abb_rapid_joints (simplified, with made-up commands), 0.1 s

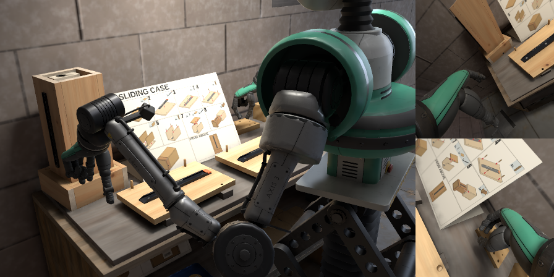R joints 84 76 -101 89 94 -34 -9, 519 -412 935, 0 1 -100, 95 30 0, 14, tips 15 32 125, 24 61 125, 6 61 126, -10 40 66, -21 39 59. L joints 1 37 31 121 55 -95 -14, 397 401 1041, 0 0 -100, -97 26 0, 96, tips 15 12 123, 24 -105 124, 7 -106 126, -10 -40 66, -21 -39 59. Torso joints 339. Base. Camera -230 867 1454, 54 -75 -38, -82 -58 -3
T_ROB_R: MoveAbsJ [83.8,76.4,-101.3,88.8,94.1,-33.5,-8.6], v10, fine, tool0;
T_ROB_R: g_MoveTo 13.5;
T_ROB_R: Set_thumb [15.1,32.5,124.6];
T_ROB_R: Set_index [23.7,60.8,125.2];
T_ROB_R: Set_middle [6.0,61.2,125.8];
T_ROB_R: Set_ring [-9.7,39.8,65.9];
T_ROB_R: Set_little [-21.0,39.1,59.4];
T_ROB_L: MoveAbsJ [0.6,36.6,31.1,121.5,55.5,-95.4,-13.7], v10, fine, tool0;
T_ROB_L: g_MoveTo 96.0;
T_ROB_L: Set_thumb [14.5,11.9,123.1];
T_ROB_L: Set_index [23.8,-105.4,124.4];
T_ROB_L: Set_middle [6.6,-106.0,125.6];
T_ROB_L: Set_ring [-9.9,-40.0,66.0];
T_ROB_L: Set_little [-21.5,-38.7,59.5];
Set_torso [338.7];
Set_base [0.0,0.0,0.0];

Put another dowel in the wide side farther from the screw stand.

T_ROB_R: MoveAbsJ [81.3,67.4,-97.4,71.7,105.4,-36.5,-22.0], v800, fine, tool0;
T_ROB_R: Set_thumb [15.1,33.0,125.0];
T_ROB_R: Set_index [23.6,60.4,125.1];
T_ROB_R: Set_middle [6.0,61.1,125.8];
T_ROB_R: Set_little [-21.6,38.8,59.5];
T_ROB_L: MoveAbsJ [0.6,36.7,31.2,121.5,55.6,-95.5,-13.7], v10, fine, tool0;
T_ROB_L: Set_thumb [14.6,11.9,123.1];
T_ROB_L: Set_index [23.1,-106.2,124.6];
T_ROB_L: Set_middle [6.7,-106.2,125.5];
T_ROB_L: Set_little [-21.2,-38.6,59.4];
Set_base [0.0,-0.1,0.0];
